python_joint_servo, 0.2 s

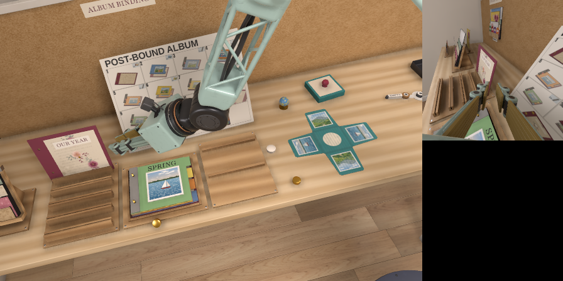R joints 40 46 111 -22 -35 17, 842 -585 114, 76 -36 -54, -48 -87 -10, 22. Torso joints 71. Base. Camera 634 46 778, -5 -65 -76, -98 19 -11
arm.servo_j([0.696, 0.799, 1.937, -0.378, -0.612, 0.299])
arm.gripper.move(0.022)
torso.move(0.071)
base.move(0.000, 0.000, 0.000)

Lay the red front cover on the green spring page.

arm.servo_j([0.798, 0.868, 1.909, -0.693, -0.870, 0.433])
